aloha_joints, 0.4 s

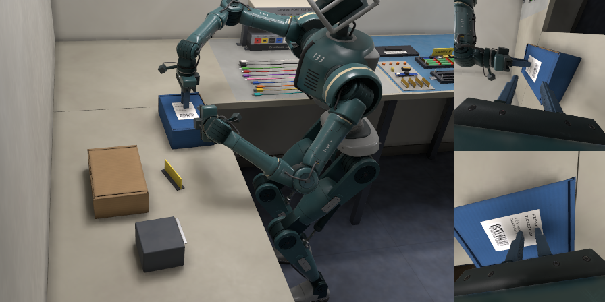R joints 101 21 -106 77 -77 80 -132, 534 -91 92, 0 0 -100, 11 -99 0, 23. L joints 37 28 -18 93 -82 79 37, 507 91 147, 9 -94 -34, -3 34 -94, 46. Torso joints 339. Base. Camera 792 1583 1105, -20 -79 -58, -98 19 8
[0.645, 0.487, -0.320, 1.629, -1.429, 1.378, 0.642, 0.42, 1.766, 0.358, -1.859, 1.346, -1.343, 1.398, -2.311, 0.21, 0.339, 0.000, 0.000, 0.000]

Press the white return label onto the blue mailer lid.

[0.586, 0.644, -0.182, 1.825, -1.290, 1.441, 0.768, 0.95, 1.746, 0.293, -1.851, 1.316, -1.348, 1.390, -2.274, 0.21, 0.339, 0.000, 0.000, 0.000]
